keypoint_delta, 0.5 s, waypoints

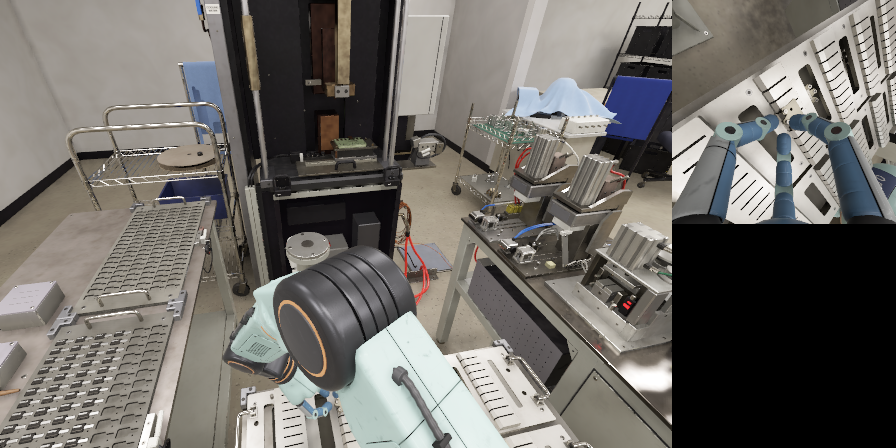R -16 704 391, 54 83 11, 58 -28 -76, 16, tips 0 -16 147, 14 8 146, -14 8 147. Base. Camera 1550, 0 54 84, 100 0 0

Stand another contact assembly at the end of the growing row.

R514521493496500510503499504t500499500i501500500m500500499
